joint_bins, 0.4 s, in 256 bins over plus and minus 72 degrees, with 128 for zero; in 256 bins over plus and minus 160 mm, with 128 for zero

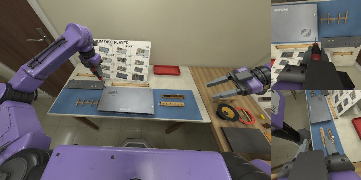R joints 127 101 75 116 -6 -115 -24, 361 -332 258, 2 71 -71, 100 -3 0, 55. L joints 88 52 111 101 -35 -139 -93, 502 242 205, 1 0 -100, 25 97 0, 30. Torso joints 665. Base. Head 2 55. Camera 121 2 590, 57 2 -82, 4 -100 0

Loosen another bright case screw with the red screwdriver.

128 128 128 128 129 127 129 149 147 129 105 128 126 145 207 0 126 128 128 128 128 128
